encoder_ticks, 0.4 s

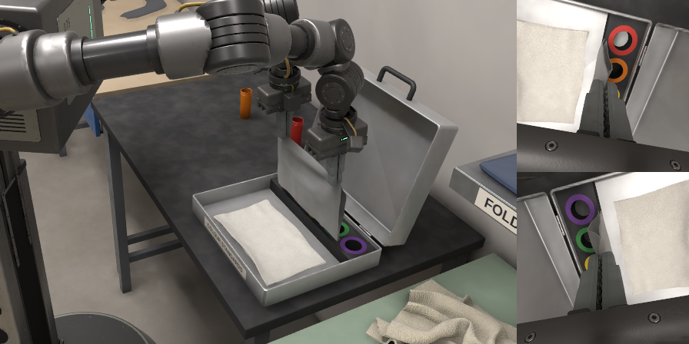R joints 106 3 -121 67 -63 23 37, 645 -83 212, 8 5 -100, -86 -50 -10, 2. L joints 109 7 -116 94 -68 12 116, 545 91 211, 8 5 -100, 86 50 10, 2. Torso joints 800. Base. Camera 486 -1074 863, 1 84 -55, 100 3 6
3254,2078,667,2806,1337,2313,2467,2,3290,2132,730,3123,1273,2185,3369,2,800,0,0,2048

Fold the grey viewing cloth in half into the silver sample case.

3189,2143,682,2912,1416,2156,2503,0,3229,2089,691,3148,1294,2064,3442,0,800,0,0,2048
